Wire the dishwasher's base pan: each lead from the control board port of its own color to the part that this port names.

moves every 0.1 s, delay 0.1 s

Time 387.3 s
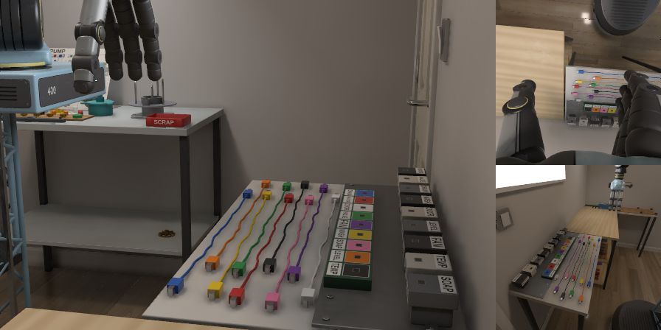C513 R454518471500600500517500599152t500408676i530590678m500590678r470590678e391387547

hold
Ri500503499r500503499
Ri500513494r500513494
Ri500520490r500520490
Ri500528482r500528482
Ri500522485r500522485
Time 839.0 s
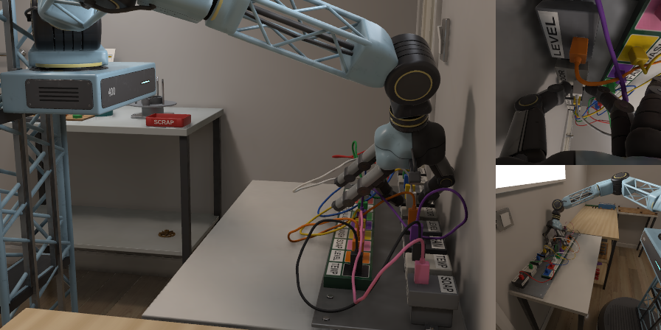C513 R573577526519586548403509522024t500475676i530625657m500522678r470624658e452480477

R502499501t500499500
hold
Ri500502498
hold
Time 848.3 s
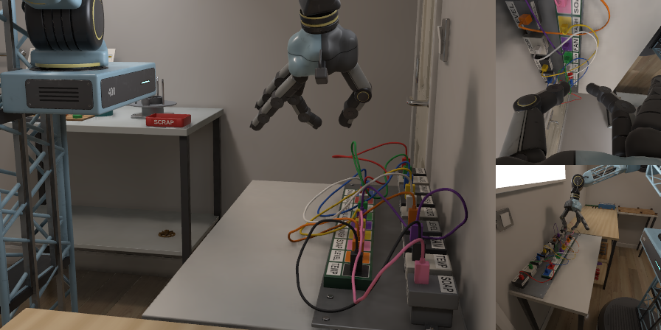C513 R536542528517589542403508521029t500473676i530624657m500525678r470625657e416446479

hold
hold
hold
hold
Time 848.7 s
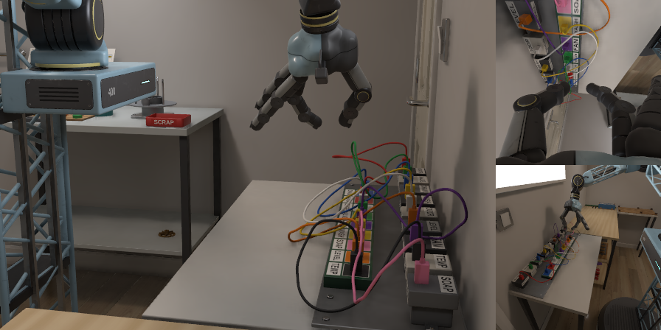C513 R536542528517589542403508521029t500473676i530624657m500525678r470625657e416446479

hold
hold
hold
hold
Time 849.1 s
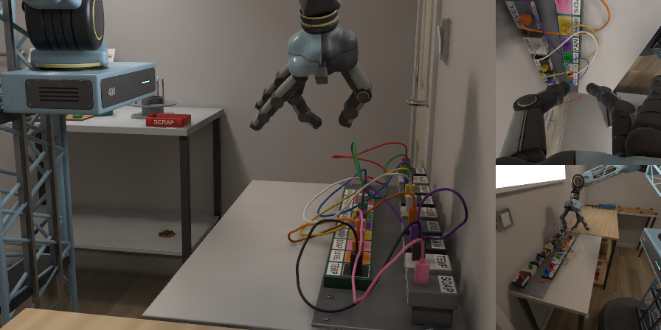C513 R536542528517589542403508521029t500473676i530624657m500525678r470625657e416446479

done
